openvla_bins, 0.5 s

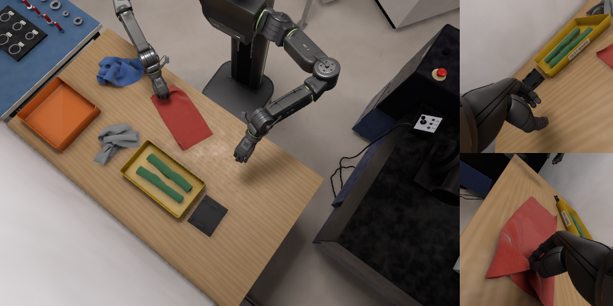R -305 -282 1389, 0 29 96, 40 88 -26, 0, tips 14 36 103, 18 45 106, 2 40 103, -11 39 103, -23 40 91. L 47 -2 1173, 0 28 96, 62 -75 22, 27, tips 13 -20 104, 17 -59 106, 3 -59 105, -11 -59 102, -23 -61 92. Base. Camera 2095, 0 -28 -96

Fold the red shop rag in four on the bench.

131 127 108 124 116 127 0 128 129 128 128 127 127 128 128 128 128 128 128 128 128 128 128 128 128 128 128 128 85 128 128 128 128 128 128 128 128 128 128 128 128 128 128 128 128 128 128
